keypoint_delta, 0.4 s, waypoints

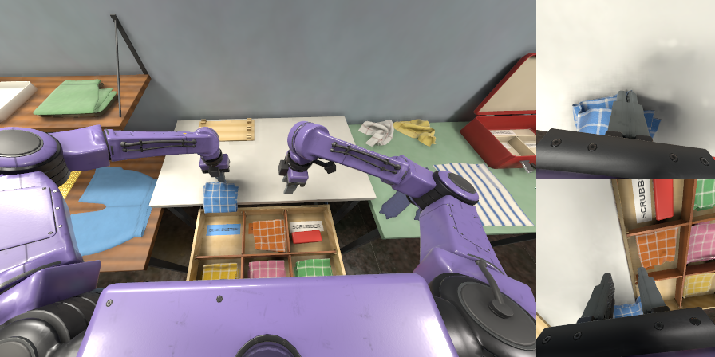R 65 509 290, -13 99 0, 4 0 -100, 35. L -187 608 379, 0 100 0, 100 0 7, 2. Base. Camera 750, 0 85 53, 100 0 0

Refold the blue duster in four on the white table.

R500500500 L535372551504499500495499499 B500500500
